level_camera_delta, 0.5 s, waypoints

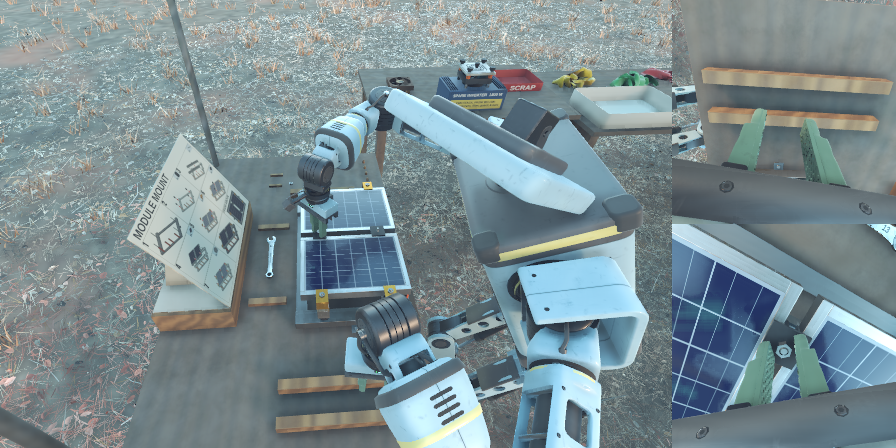R -52 715 735, 0 100 0, -70 0 71, 21. L 68 654 271, -1 100 1, -100 -1 9, 34. Base. Camera 1643, 0 69 73, 100 0 0

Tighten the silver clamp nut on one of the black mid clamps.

R500500500500372500500 L500500500500500500500 B500500500
